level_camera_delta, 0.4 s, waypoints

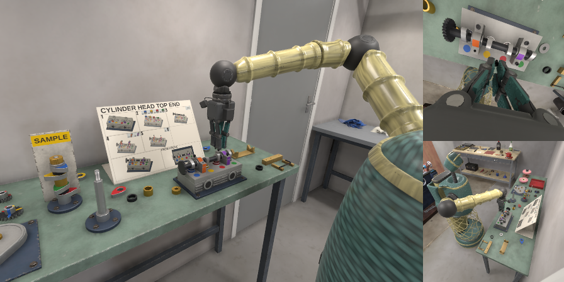R 40 282 744, 0 100 0, 79 0 61, 8. Base. Camera 456, 2 35 94, 100 -5 0

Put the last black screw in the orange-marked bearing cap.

R460527470500500501492 B500500500
